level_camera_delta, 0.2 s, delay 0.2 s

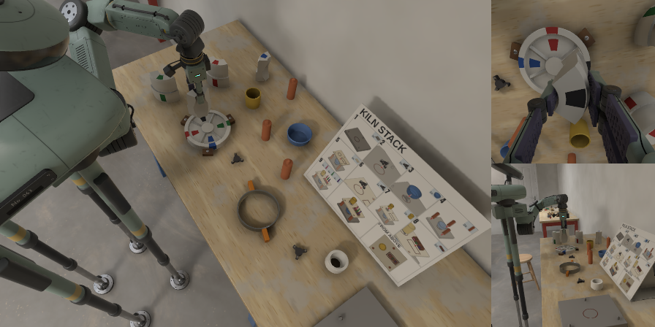R -139 811 735, 1 100 1, -38 -1 92, 35. Base. Camera 1788, 1 86 51, 100 -1 0

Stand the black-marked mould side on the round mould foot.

R503509501500500500465 B500500500
